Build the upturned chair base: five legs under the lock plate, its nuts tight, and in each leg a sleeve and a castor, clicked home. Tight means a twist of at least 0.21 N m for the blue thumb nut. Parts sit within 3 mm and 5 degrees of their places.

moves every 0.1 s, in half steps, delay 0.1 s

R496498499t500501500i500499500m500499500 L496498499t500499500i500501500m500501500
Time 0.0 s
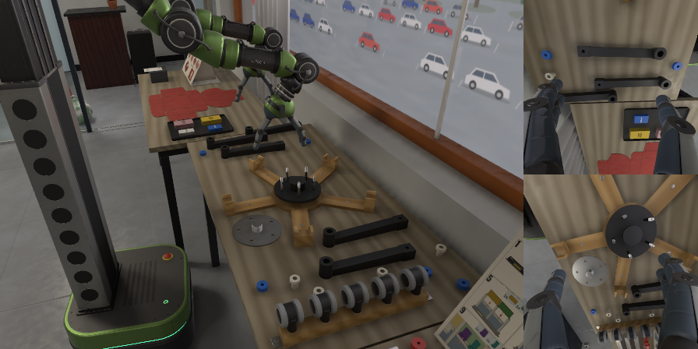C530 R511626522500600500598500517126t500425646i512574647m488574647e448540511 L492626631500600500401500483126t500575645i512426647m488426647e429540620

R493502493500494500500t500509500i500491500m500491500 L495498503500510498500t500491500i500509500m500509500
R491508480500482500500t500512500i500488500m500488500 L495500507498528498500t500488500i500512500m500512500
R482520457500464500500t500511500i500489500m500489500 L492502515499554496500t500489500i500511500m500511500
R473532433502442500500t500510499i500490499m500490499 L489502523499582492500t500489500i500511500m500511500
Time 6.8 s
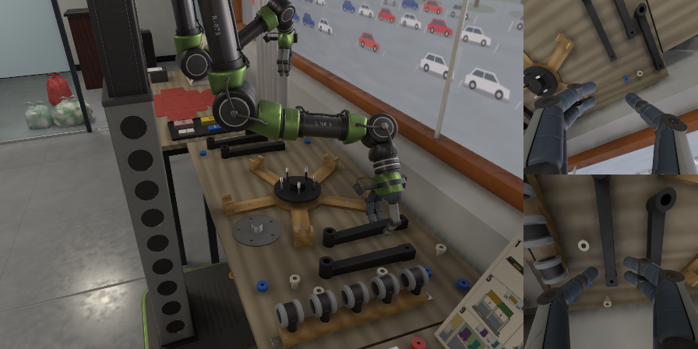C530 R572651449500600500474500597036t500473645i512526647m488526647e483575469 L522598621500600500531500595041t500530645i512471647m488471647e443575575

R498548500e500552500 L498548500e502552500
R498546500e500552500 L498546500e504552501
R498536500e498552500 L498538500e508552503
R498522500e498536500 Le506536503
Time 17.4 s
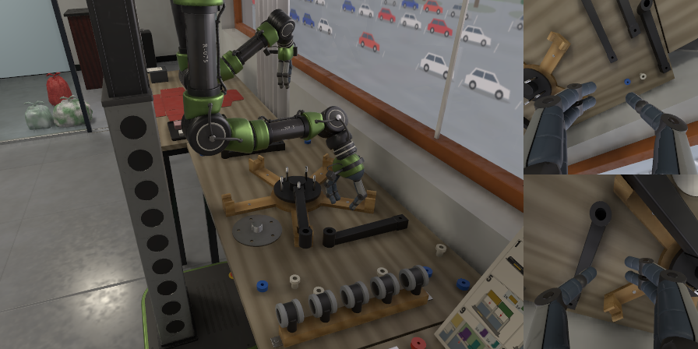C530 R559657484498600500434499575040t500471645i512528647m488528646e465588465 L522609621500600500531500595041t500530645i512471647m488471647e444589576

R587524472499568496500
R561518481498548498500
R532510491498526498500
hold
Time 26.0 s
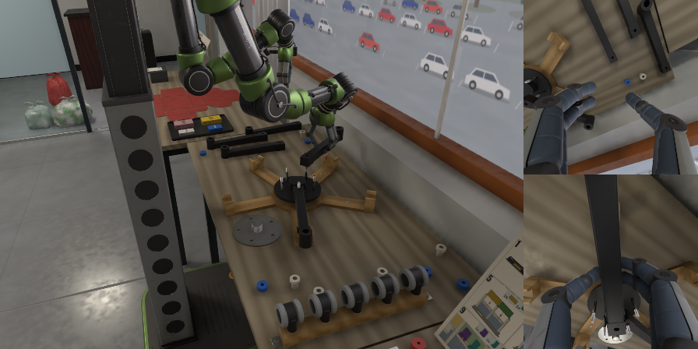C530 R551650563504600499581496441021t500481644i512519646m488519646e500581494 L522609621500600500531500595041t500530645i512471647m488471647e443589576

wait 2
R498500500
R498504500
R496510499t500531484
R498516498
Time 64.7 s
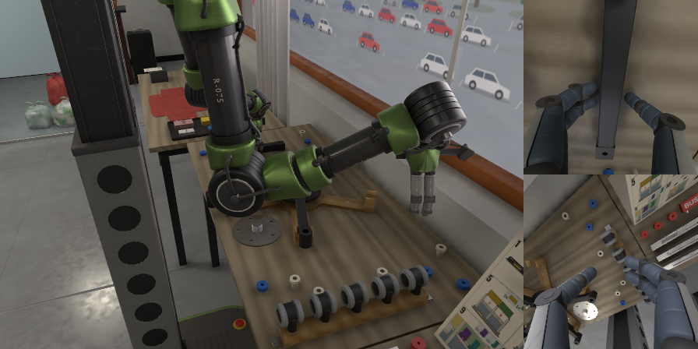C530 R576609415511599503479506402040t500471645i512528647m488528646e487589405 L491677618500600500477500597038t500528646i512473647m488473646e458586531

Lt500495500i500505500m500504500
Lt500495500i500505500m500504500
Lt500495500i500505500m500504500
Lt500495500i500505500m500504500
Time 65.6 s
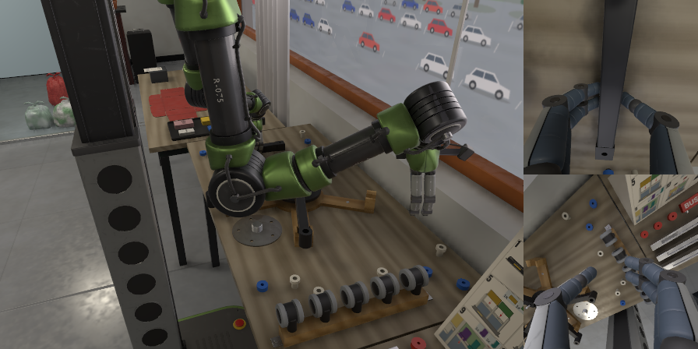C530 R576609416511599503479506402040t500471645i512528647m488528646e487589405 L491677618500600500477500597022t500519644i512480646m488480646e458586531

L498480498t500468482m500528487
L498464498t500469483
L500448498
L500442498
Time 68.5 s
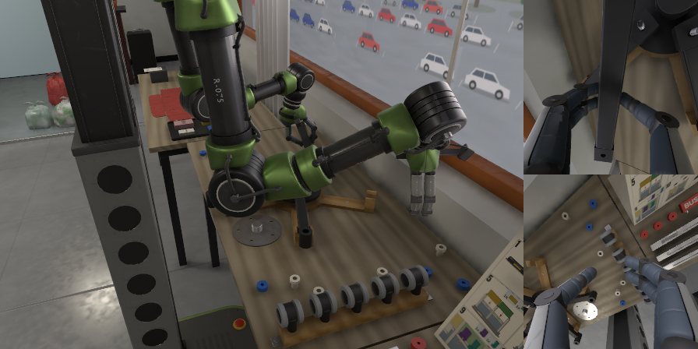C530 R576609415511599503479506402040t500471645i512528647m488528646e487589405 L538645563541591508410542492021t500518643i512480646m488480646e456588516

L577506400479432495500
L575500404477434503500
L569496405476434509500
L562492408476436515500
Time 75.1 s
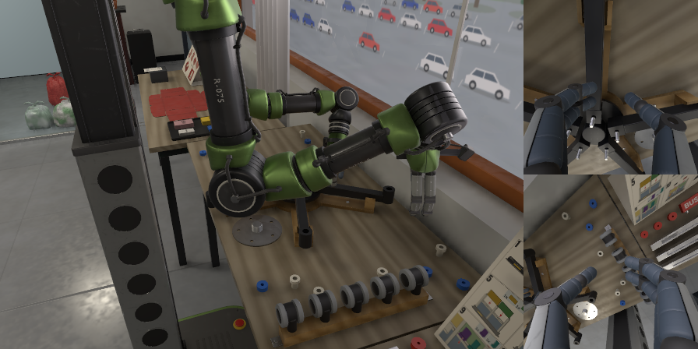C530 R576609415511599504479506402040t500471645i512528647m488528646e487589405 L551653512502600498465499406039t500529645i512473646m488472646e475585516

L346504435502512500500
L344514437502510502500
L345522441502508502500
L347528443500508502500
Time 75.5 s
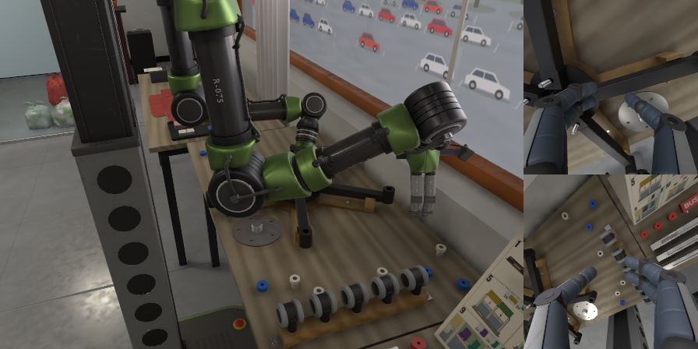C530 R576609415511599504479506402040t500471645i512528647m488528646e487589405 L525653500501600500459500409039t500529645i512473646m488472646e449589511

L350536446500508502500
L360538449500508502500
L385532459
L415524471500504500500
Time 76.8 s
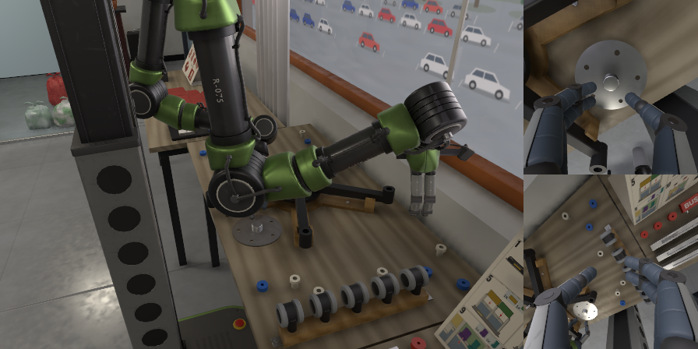C530 R576609415511599503479506402040t500471645i512528647m488528646e487589405 L492663487500600500454500411042t500530645i512471646m488471646e418584515

L498566500
L498562500
L498550500
L498530500
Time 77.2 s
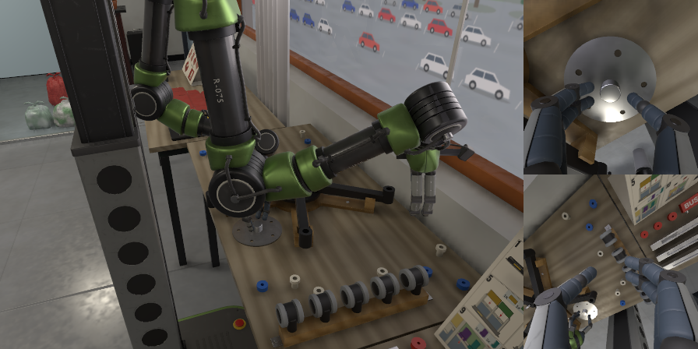C530 R576609415511599503479506402040t500471645i512528647m488528646e487589405 L492674487499600499453499412046t500532645i512469646m488469646e421585515

hold
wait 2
Lt500497500i500503500m500504500
Lt500496500i500504500
Lm500505500
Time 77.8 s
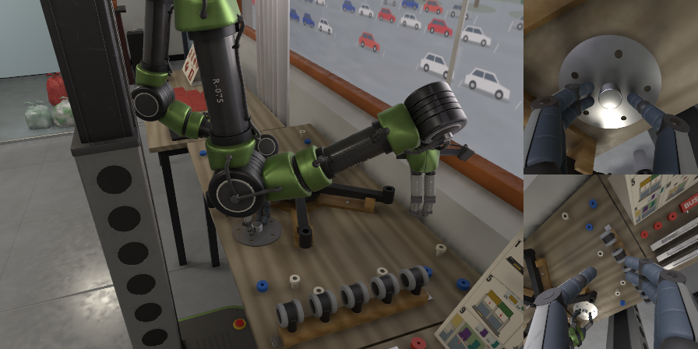C530 R576609415511599503479506402040t500471645i512528647m488528646e487589405 L492677487500600499453499412045t500532645i512469646m488470646e423585514

Lt500496500i500504500m500504500
Lt500496500i500504500m500504500
Lt500496500i500504500m500504500
Lt500496500i500504500m500504500
Lt500496500i500504500m500504500
Lt500496500i500504500m500504500
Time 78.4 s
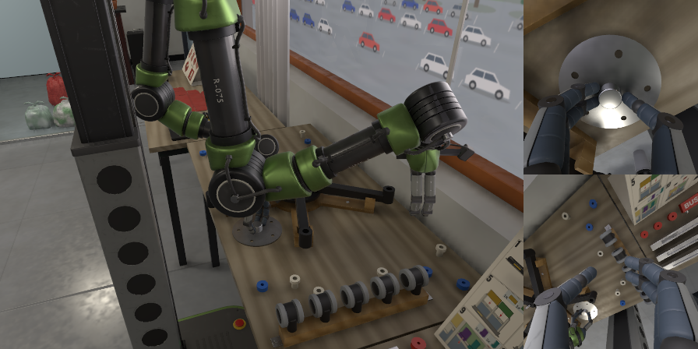C530 R576609415511599503479506402040t500471645i512528647m488528646e487589405 L492677487500600499453499412028t500523645i512477646m488479646e422585514

Lt500496500i500504500m500504500
Lt500501500i500504500m500504500
Lt500494498i500504499m500504499
Lt500480492i500514495m500515494
Lt500468483i500524490m500524489
L500496500t500466481i500526488m500527487
L500480500i500527488
L500462500
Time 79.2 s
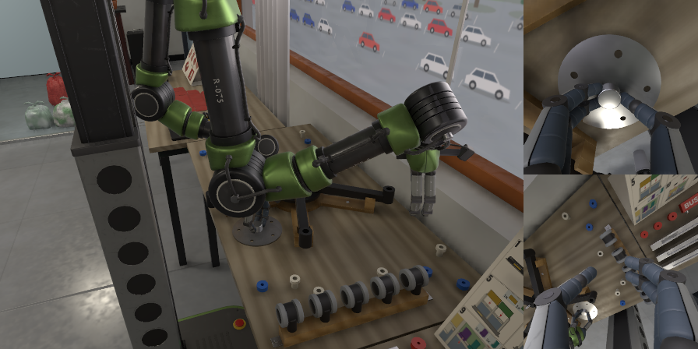C530 R576609415511599504479506402040t500471645i512528647m488528646e487589405 L492677487500600500453500412021t500519644i512481646m488482646e422585514

L498448500t500468483
L498440500m500528487
L498456500
L498474500
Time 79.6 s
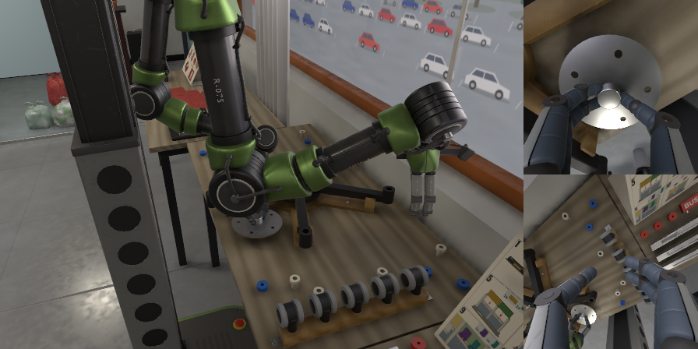C530 R576609415511599503479506402040t500471645i512528647m488528646e487589405 L492669487500600499453499412021t500519644i512481646m488482646e420584515

hold
hold
hold
L505486507502490500500
L514472516502478498500
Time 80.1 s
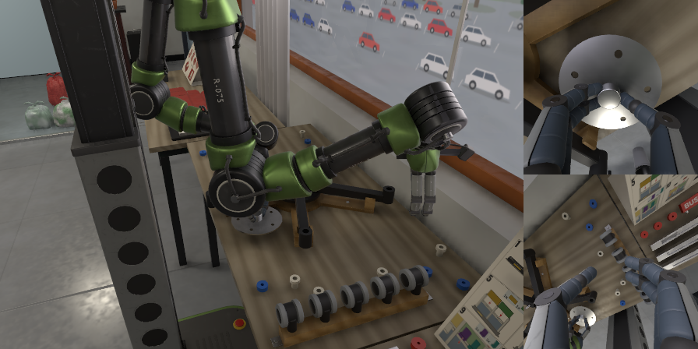C530 R576609415511599503479506402040t500471645i512528647m488528646e487589405 L492667487500600499453499412021t500519644i512480646m488482646e419584515

L528450530504458499500
L540432542504440499500
L552420556507426497500
L559418565507418497500
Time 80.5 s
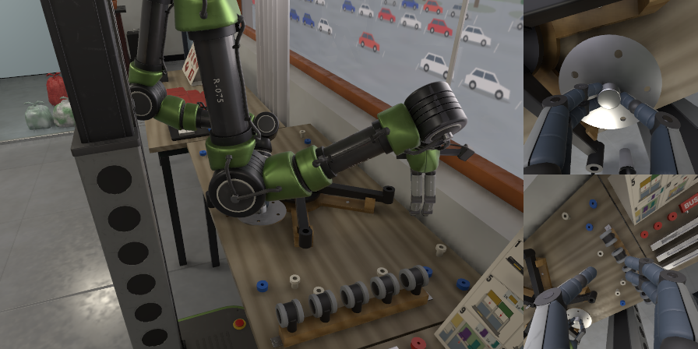C530 R576609415511599503479506402040t500471645i512528647m488528646e487589405 L496660492500600501473501404021t500519644i512481646m488482646e417584512

L564426574505412497500
L565436580503412496500
L568450587503412496500
L571462591500412498500
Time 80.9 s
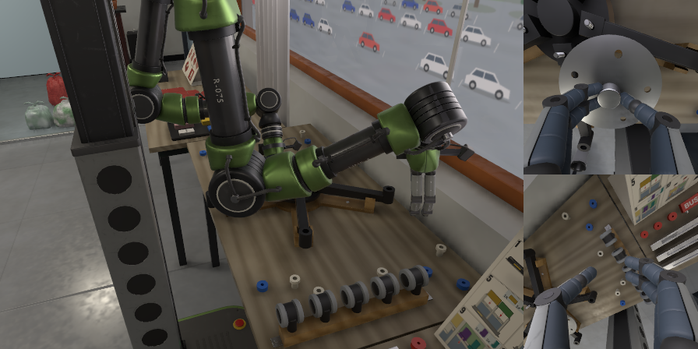C530 R576609415511599503479506402040t500471645i512528647m488528646e487589405 L507648504500600504523504403021t500519644i512481646m488482646e418584506

L575476596500412498500
L573488598498414498500t500469484i500528487
L562504586498426498500
L549518568500442498500
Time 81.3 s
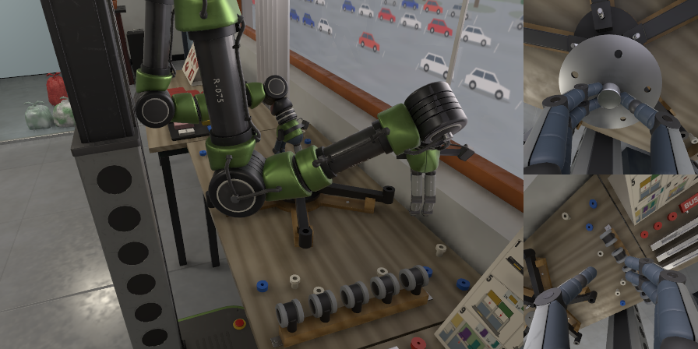C530 R576609415511599503479506402040t500471645i512528647m488528646e487589405 L520644521499600502569503428021t500519644i512481646m488482646e427586503

L528532541500464500500
L513538520502482500500
L503528507
hold
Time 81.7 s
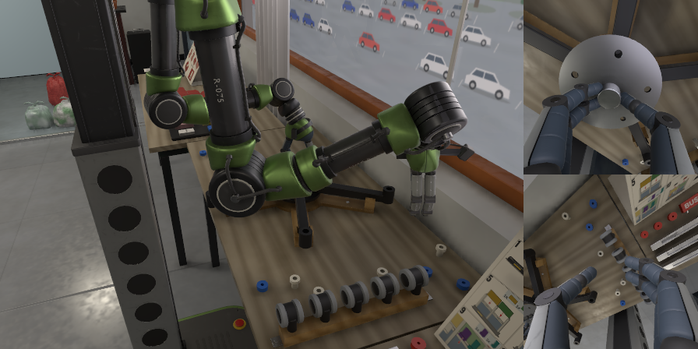C530 R576609415511599503479506402040t500471645i512528647m488528646e487589405 L526649530498600501586502449021t500519644i512481646m488482646e433587504

hold
hold
hold
L496500497
L496502497
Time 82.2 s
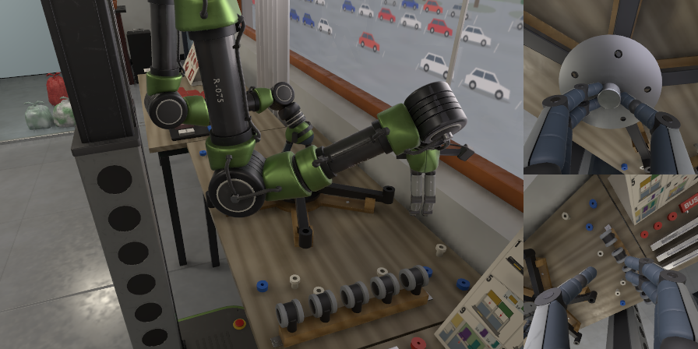C530 R576609415511599503479506402040t500471645i512528647m488528646e487589405 L527651530498600502586503450021t500519644i512481646m488482646e433587504

L496508497
L498512498
L500516500
L500516500
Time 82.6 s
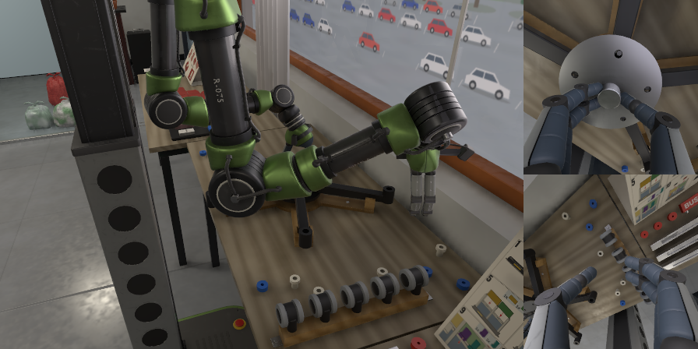C530 R576609415511599503479506402040t500471645i512528647m488528646e487589405 L526653530498600502586503450021t500519644i512481646m488482646e433587504

L498510500
hold
hold
hold
L498502500
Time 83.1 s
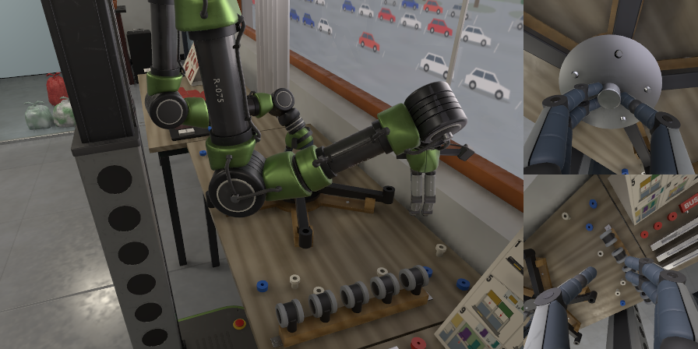C530 R576609415511599503479506402040t500471645i512528647m488528646e487589405 L526655530498600502586503450021t500519644i512481646m488482646e433587505

L498510500
L498516500
L498516500
L500510500
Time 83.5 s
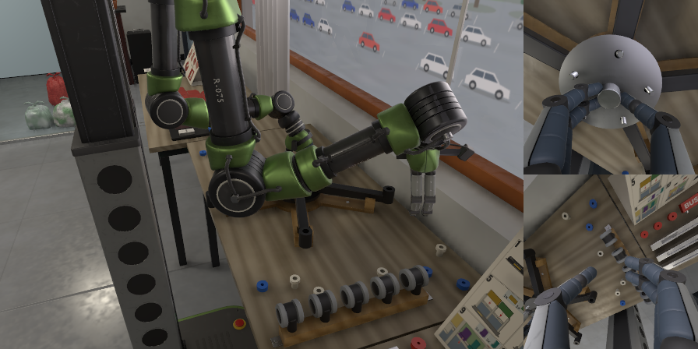C530 R576609415511599503479506402040t500471645i512528647m488528646e487589405 L526658530498600502586503450021t500519644i512481646m488482646e433587505

hold
hold
L498498500
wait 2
L498502500t500484494i500515494m500515494
Lt500499500i500501500m500501500
Lt500501500i500499500m500499500
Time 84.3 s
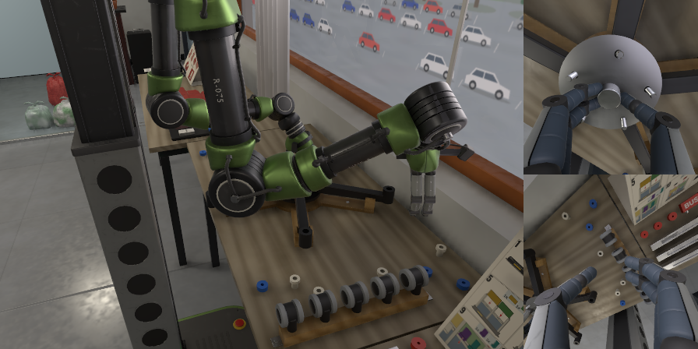C530 R576609415511599503479506402040t500471645i512528647m488528646e487589405 L526659530498600502586503450022t500520644i512480646m488481646e434587505

Lt500503500i500498500m500498500
Lt500503500i500497500m500497500
Lt500509500i500492500m500490500
Lt500512501i500490500m500488500
Lt500513501i500493500m500488500
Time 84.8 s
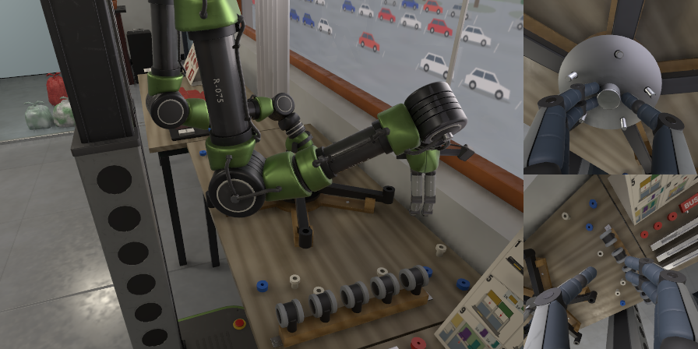C530 R576609415511599503479506402040t500471645i512528647m488528646e487589405 L527659530498600502586503450034t500526644i512474646m488475646e434588505

Lt500511502
Lt500509501m500499500
R496502501500498498500 L496492499500500500500t500506501m500502500
R493506505500492498500 L498474500t500505501
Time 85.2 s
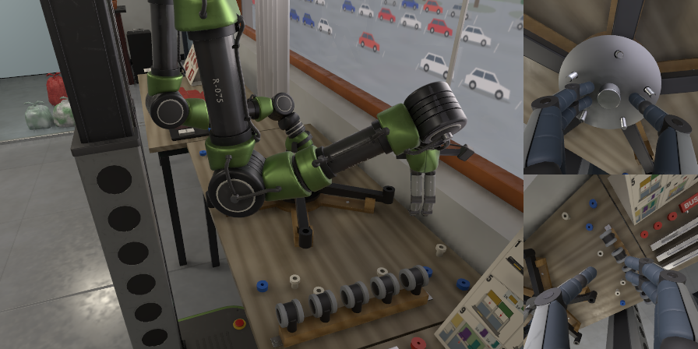C530 R576609415511599503479506402040t500471645i512528647m488528646e487589405 L526659530499600502586502450051t500536645i512469646m488466646e434587505

R491510507499488496500 L499442504500498500500t500499501
R491512509499486494500 L498406512500496500500t500495500
R491510507499488494500 L500382528500492500500t500494500
L503370547498486500500
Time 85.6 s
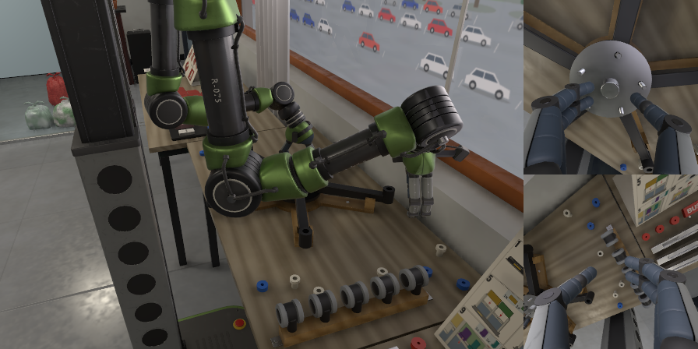C530 R575611417513599504486506401040t500471645i512528647m488528646e486589405 L527648531499600502587502451050t500536646i512469646m488468646e433587504

R496502501 L506370566498478498500t500497500
L508374580498474498500
L507384588498472500500
L507392592500472500500
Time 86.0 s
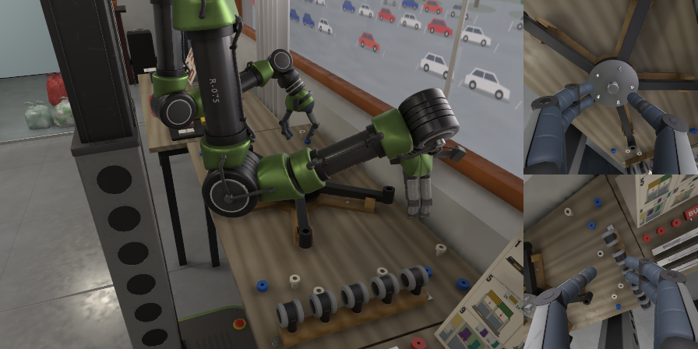C530 R575612417514599504488506401040t500471645i512528647m488528646e485589405 L528626543500600501593500463047t500532646i512469646m488468646e438588505

L506408582500474500500
L505430563500480500500
L502454541500486500500
L499476520
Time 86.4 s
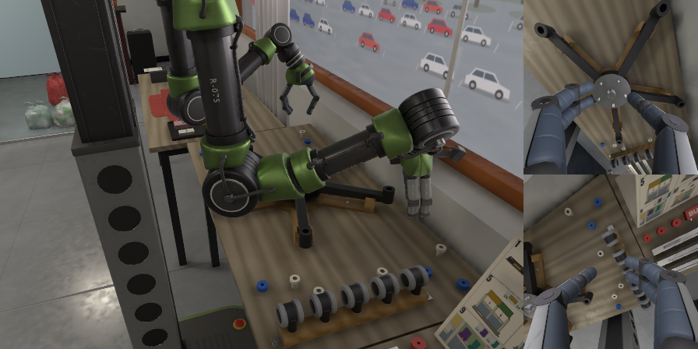C530 R575612417514599504488506401040t500471645i512528647m488528646e484589405 L529611556500600500597500476047t500532646i512469646m488468646e448589511

L499490508
hold
hold
hold
B503504500
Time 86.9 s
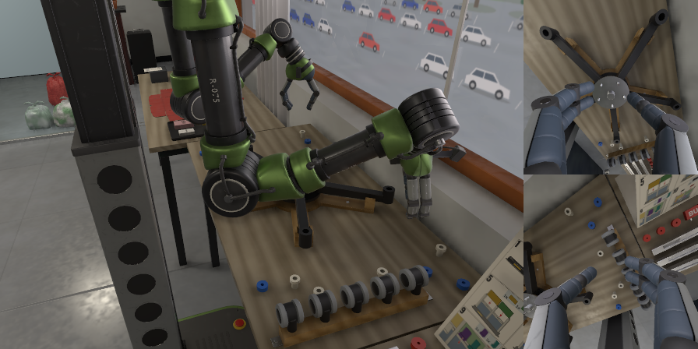C530 R575612417514599504488506401040t500471645i512528647m488528646e484589405 L529609558500600500598500478047t500532646i512469646m488468646e450589513

B510514500
B518525500
B523531500
B521528500
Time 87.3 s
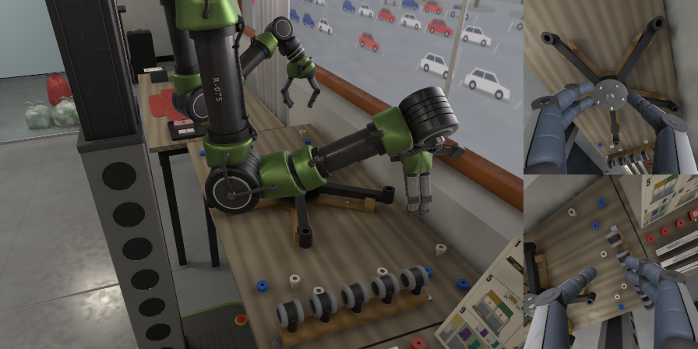C530 R576611422515599505488506401040t500471645i512528647m488528646e487589412 L531608563500600501598500478047t500532646i512469646m488468646e452589519

B512516500
hold
hold
hold
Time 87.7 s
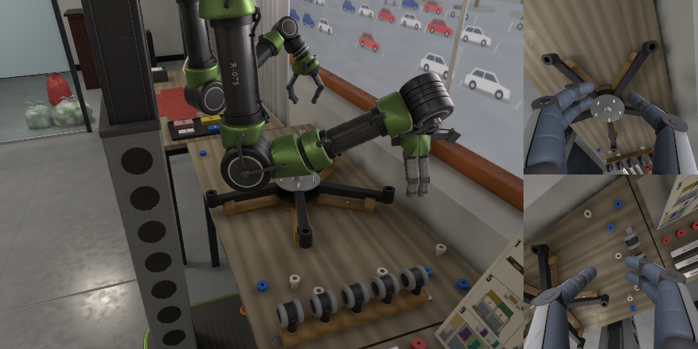C530 R581612436514599503488504401040t500471645i512528647m488528646e490589422 L536610577500600499598500478047t500532646i512469646m488468646e455589529

hold
hold
hold
hold
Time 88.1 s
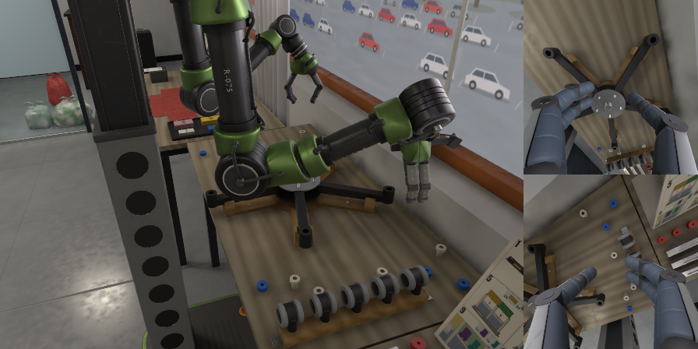C530 R579612431514599504488506401040t500471645i512528647m488528646e490589420 L534609572500600501598500478047t500532646i512469646m488468646e455589528

hold
hold
hold
hold
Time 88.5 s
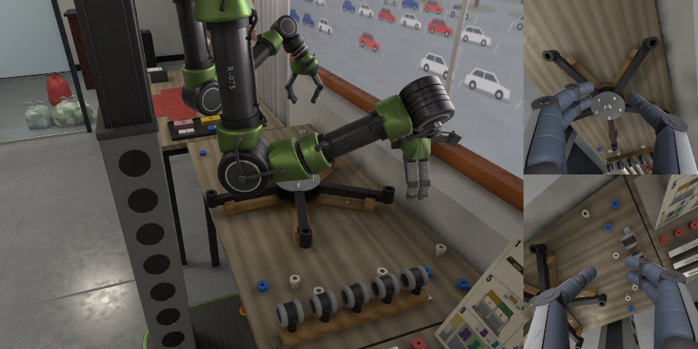C530 R580611433514599504488506401040t500471645i512528647m488528646e490589421 L535609574500600500598500478047t500532646i512469646m488468646e455589528

hold
R506514503500498502500
R514534504500496502500
R527566506497494506500
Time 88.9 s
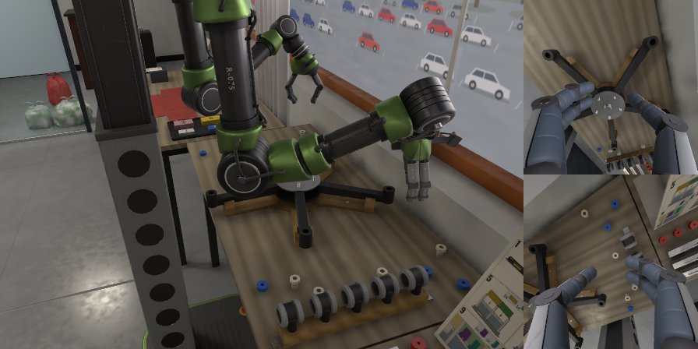C530 R580612432514599504489506401040t500471645i512528647m488528646e490589421 L535609573500600500598500478047t500532646i512469646m488468646e456589528

R537592508497492508500 L496498497
R547612511497490508500
R553622512497488508500
R555628512497488510500
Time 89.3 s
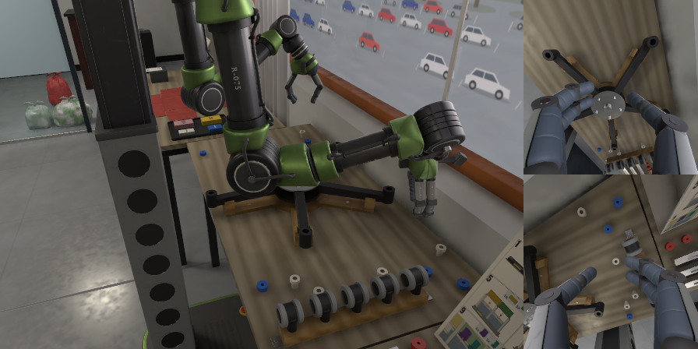C530 R586626434510599503493504400040t500471645i512528647m488528646e495588421 L534609573500600500598500478047t500532646i512469646m488468646e455589528

R553628512497488510500
R549622511497490508500
R543612510497490508500
R531590507497492506500
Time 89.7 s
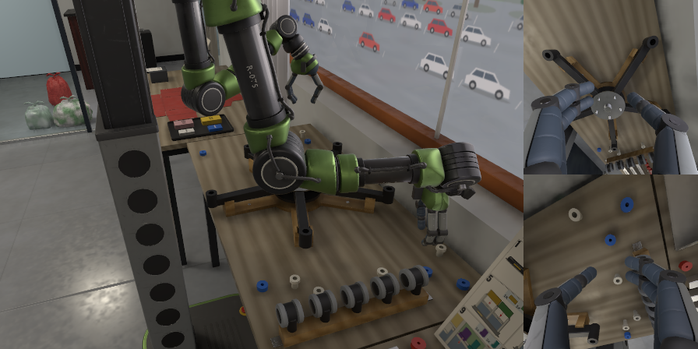C530 R596649436503600501500501400040t500471645i512528647m488528646e508586420 L535609573500600500598500478047t500532646i512469646m488468646e455589528

R522564503
R510536501500498502500
hold
hold
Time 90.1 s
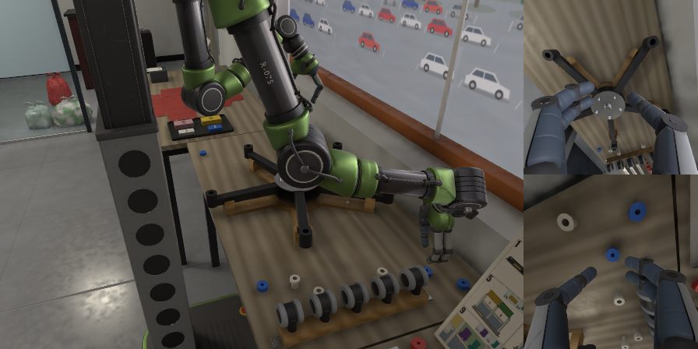C530 R601662437500600500504500400040t500471645i512528647m488528646e517584421 L535609573500600500598500478047t500532646i512469646m488468646e455589528

hold
hold
R500516498
R501534494
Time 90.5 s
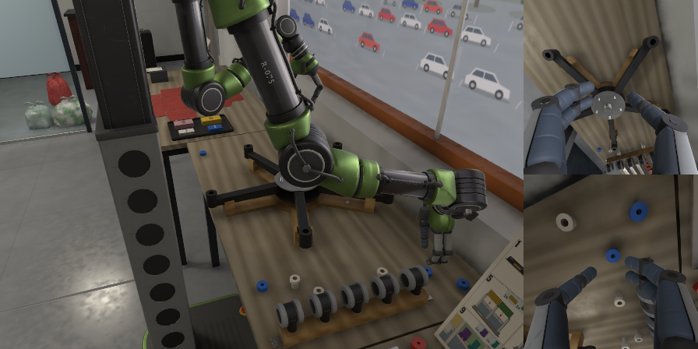C530 R601663437500600500504500400040t500471645i512528647m488528646e518584421 L534609573500600500598500478047t500532646i512469646m488468646e455589528

R501554494
R501566494
R499562496
R498548498
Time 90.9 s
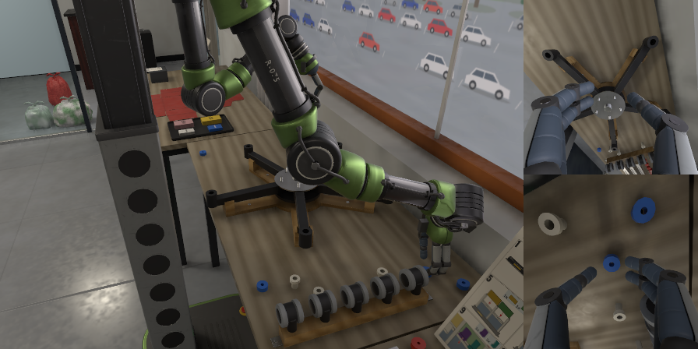C530 R601672436500600500504500400040t500471645i512528647m488528646e522582420 L534609573500600500598500478047t500532646i512469646m488468646e455589528

R498528500
R498512500
hold
hold
